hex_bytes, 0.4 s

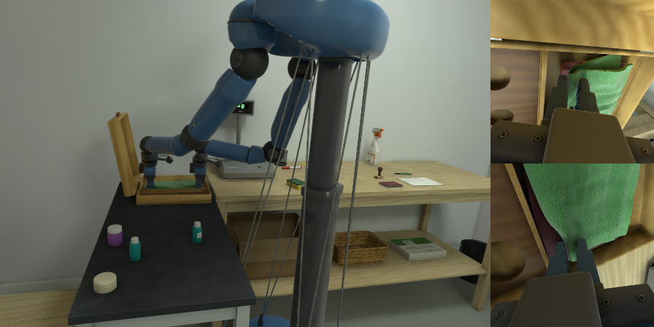R -197 507 1541, -8 93 37, -19 -38 91, 16. L -414 507 1494, -8 93 37, -19 -38 91, 16. Base. Camera 553, 1 25 97, 100 -5 0

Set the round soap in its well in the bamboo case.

7BF9A75969658CB8C568D83076952E83C7F77FE68D800800800
